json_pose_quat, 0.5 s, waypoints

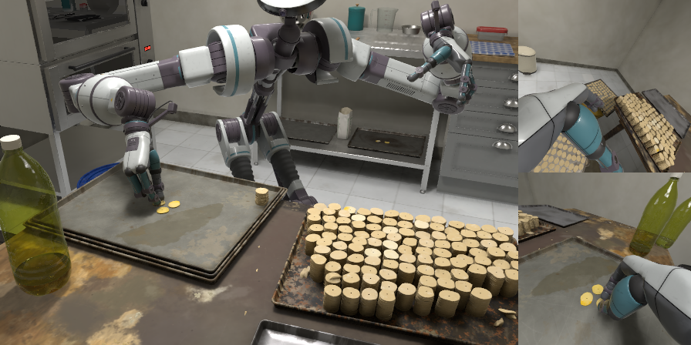R 553 -560 30, 20 26 -94, 80 -60 0, 0, tips 21 47 153, 24 72 155, 9 55 86. L 661 205 254, 28 -76 -58, -84 -48 23, 119, tips 21 13 152, 30 -130 154, 6 -130 154. Camera 1627 -749 633, -82 36 -45, 40 92 0
{"right": {"position": [0.553, -0.560, 0.030], "rotation": [0.073, -0.882, -0.441, -0.149], "gripper": 0.000, "thumb": [0.021, 0.047, 0.153], "index": [0.024, 0.072, 0.155], "middle": [0.009, 0.055, 0.086]}, "left": {"position": [0.661, 0.205, 0.254], "rotation": [0.314, 0.794, -0.400, 0.333], "gripper": 0.119, "thumb": [0.021, 0.013, 0.152], "index": [0.030, -0.130, 0.154], "middle": [0.006, -0.130, 0.154]}}

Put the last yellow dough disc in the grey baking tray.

{"right": {"position": [0.553, -0.560, 0.031], "rotation": [0.072, -0.882, -0.441, -0.149], "gripper": 0.008, "thumb": [0.021, 0.038, 0.153], "index": [0.023, 0.079, 0.155], "middle": [0.009, 0.054, 0.092]}, "left": {"position": [0.661, 0.204, 0.254]}}
